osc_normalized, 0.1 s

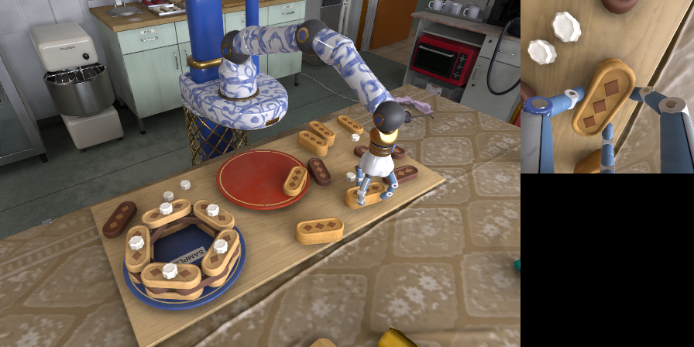R 684 42 49, 0 0 -100, 96 -27 0, 68, tips 0 -43 147, 36 21 146, -36 21 146. Base. Camera 1100 -638 706, -64 45 -62, 58 81 -1

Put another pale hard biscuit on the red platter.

[-0.015, -0.020, 0.066, 0.000, 0.001, -0.014, 0.25, 0.000, 0.000, 0.000, -0.005, -0.007, 0.000, 0.000, 0.000, 0.000, 0.000, 0.000, 0.000]
